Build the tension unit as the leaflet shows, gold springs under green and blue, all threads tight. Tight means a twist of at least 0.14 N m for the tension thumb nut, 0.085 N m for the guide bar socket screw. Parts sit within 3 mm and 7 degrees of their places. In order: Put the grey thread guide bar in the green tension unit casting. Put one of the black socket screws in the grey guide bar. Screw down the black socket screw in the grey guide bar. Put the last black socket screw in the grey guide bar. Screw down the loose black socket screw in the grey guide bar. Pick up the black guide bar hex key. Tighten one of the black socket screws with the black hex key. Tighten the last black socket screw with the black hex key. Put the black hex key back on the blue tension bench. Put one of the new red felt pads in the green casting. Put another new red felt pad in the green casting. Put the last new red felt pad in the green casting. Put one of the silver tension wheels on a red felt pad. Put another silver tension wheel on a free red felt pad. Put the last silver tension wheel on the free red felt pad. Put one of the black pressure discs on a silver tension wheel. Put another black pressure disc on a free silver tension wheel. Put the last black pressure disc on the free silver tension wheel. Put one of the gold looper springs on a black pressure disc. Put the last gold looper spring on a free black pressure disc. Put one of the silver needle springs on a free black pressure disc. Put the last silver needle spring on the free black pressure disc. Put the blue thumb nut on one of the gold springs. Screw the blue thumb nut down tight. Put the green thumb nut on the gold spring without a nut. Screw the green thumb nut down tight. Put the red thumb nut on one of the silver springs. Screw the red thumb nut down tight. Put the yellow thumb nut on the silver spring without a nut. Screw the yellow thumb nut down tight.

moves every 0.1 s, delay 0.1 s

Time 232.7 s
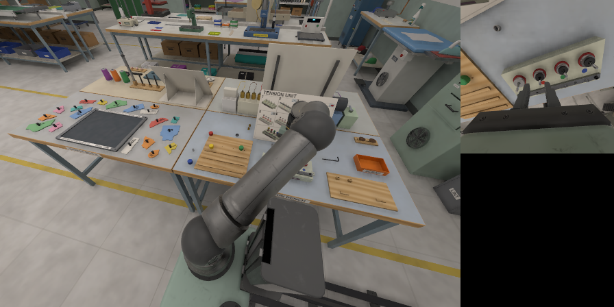C550 R568658387488597479587500451030e547565322

R464500537503500498500e502518513
R462503537503500498500e495515519
R462507537504500498500
R462509537505500498500
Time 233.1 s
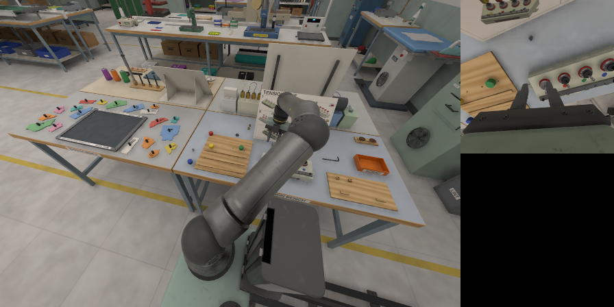C550 R554657402490598483587500451037e547571327

R462509536505500498500
R462509536505500497500
R462509536505500497500
R462510536505500498500
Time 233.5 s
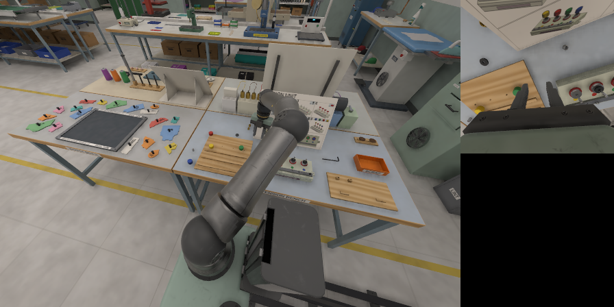C550 R537661418494599489587500451037e539575339

R462510536505500498500
R462512536504500498500
R465514534504500498500
R470516529503500498500
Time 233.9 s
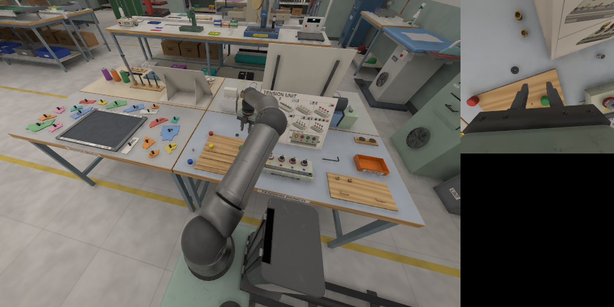C550 R520666435497600496587500451037e528582350

R479515519503500499500
R489514511502500499500
R497508504
hold
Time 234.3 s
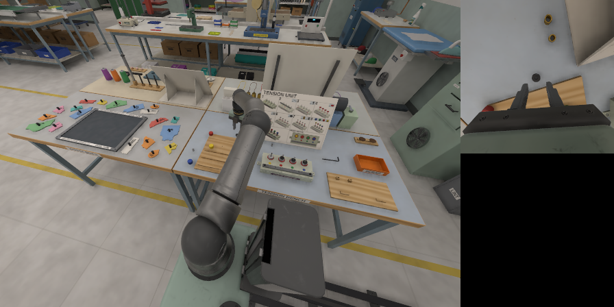C550 R511672444500600499587500451037e520589357

R500500500501500500500
hold
hold
R500512500
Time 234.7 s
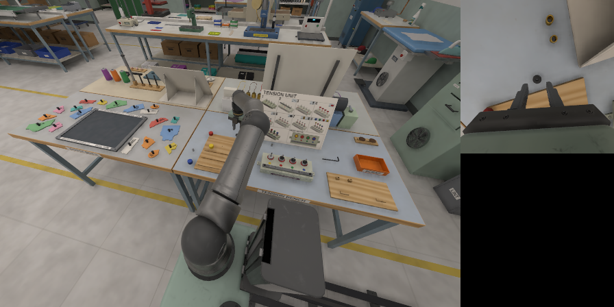C550 R511673444500600500587500451037e520590357

R499523500
R499526500
R500520500
R501511500
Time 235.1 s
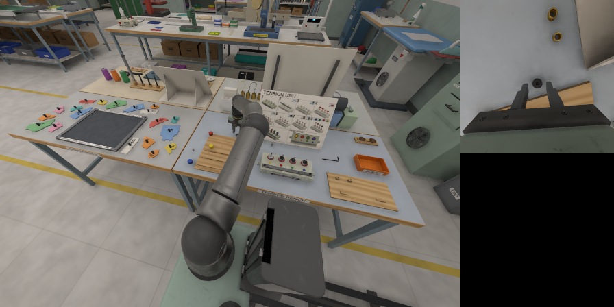C550 R510681444500600500587500451037e520594359

hold
hold
R500500500500500500493
hold
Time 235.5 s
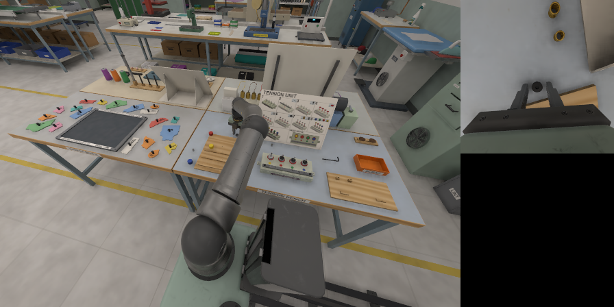C550 R511684444500600500587500451036e520595359

R500500500500500500495
hold
R500500500500500500493
hold
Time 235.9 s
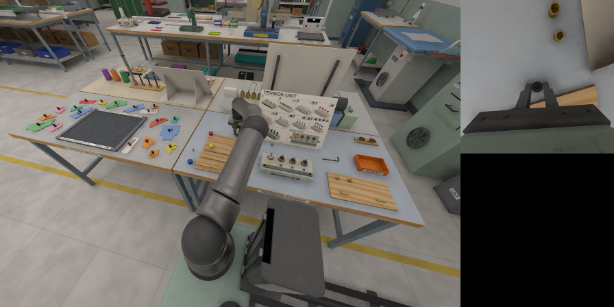C550 R511684444500600500587500451024e520595359

hold
hold
R500500500500500500494e495496502
Re491492502
R499500500e489490502
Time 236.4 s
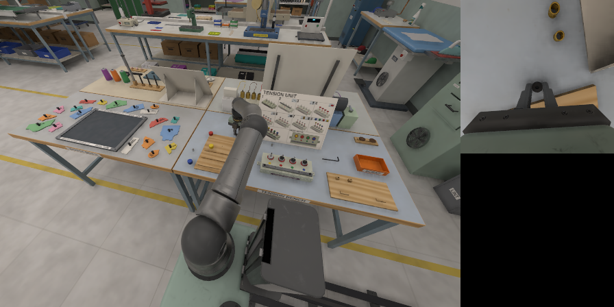C550 R510684444500600500587500451022e519595359

Re488490502
R500499500e489491502
R502491498e497490499
R504482495e508488494
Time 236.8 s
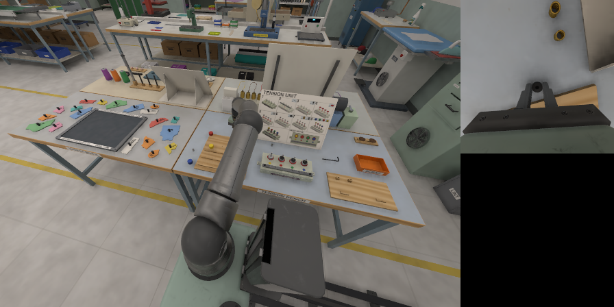C550 R510683444500600500587500451022e515591360

R512477485e522482485
R520475475e530474477
R526477468e528469473
R528480466
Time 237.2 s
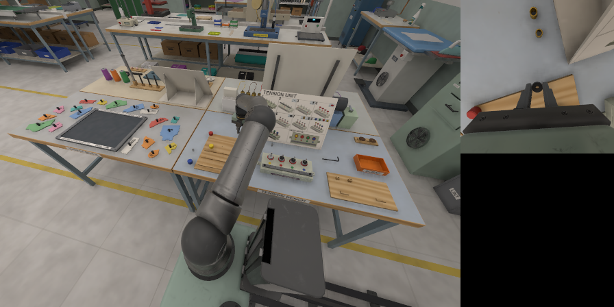C550 R517673436500600501587500451022e522582354

R529484464
R530485463
R529487463
R530487463
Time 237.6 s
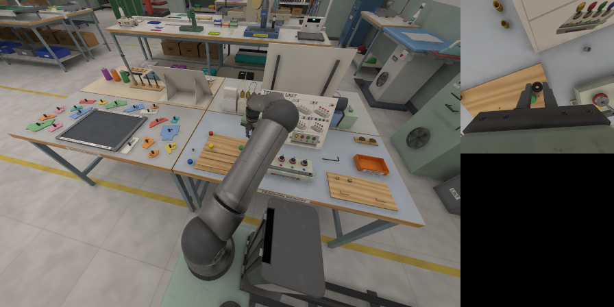C550 R530666420500600501587500451022e533569340

R530488462
R530488463
R530489463
R530491463e505480472
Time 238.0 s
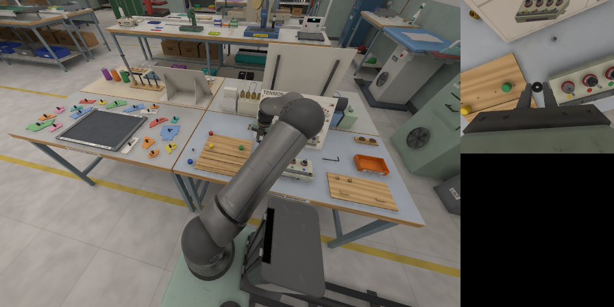C550 R543660403500600501587500451022e540559325

R527495466e496479479
R523499471e492483486
R516504481e496492493
R508508490
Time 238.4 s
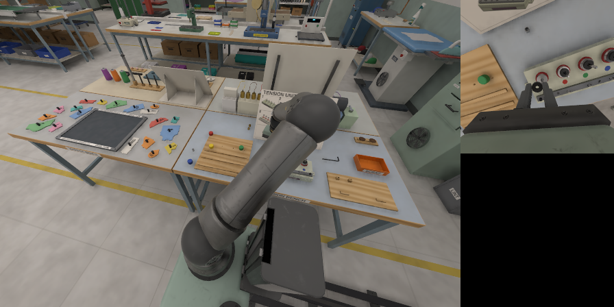C550 R554659389500600500587500451022e539551315

R503507497
hold
hold
hold
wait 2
